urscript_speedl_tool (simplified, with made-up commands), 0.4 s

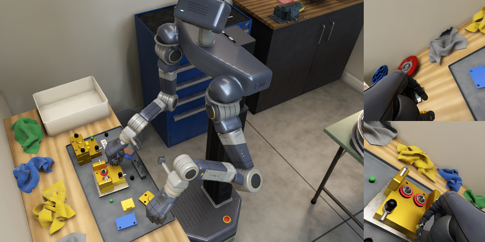R -301 1207 936, -6 100 -3, -94 -7 -34, 1, tips 14 35 124, 16 58 126, 6 45 63, -10 42 56, -22 42 51. L -83 1076 595, 0 100 0, 78 0 63, 12, tips 15 -28 124, 15 -66 126, 6 -43 74, -10 -40 66, -22 -39 60. Base. Camera 1272, 0 71 71, 100 0 0

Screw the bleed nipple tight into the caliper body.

right: speedl(in_tool([0.001, 0.002, 0.000, 0.01, -0.15, 2.05]), a=5)
right: rq_move(253)
right: set_thumb([0.000, 0.000, 0.000])
right: set_index([0.000, 0.000, 0.000])
right: set_middle([0.000, 0.000, 0.000])
right: set_ring([-0.002, 0.004, -0.003])
right: set_little([0.000, 0.000, 0.000])
left: speedl(in_tool([0.000, 0.000, 0.000, 0.00, 0.00, 0.00]), a=5)
left: rq_move(225)
left: set_thumb([0.000, 0.000, 0.000])
left: set_index([0.000, 0.000, 0.000])
left: set_middle([0.000, 0.000, 0.000])
left: set_ring([0.000, 0.000, 0.000])
left: set_little([0.000, 0.000, 0.000])
set_base([0.000, 0.000, 0.000])
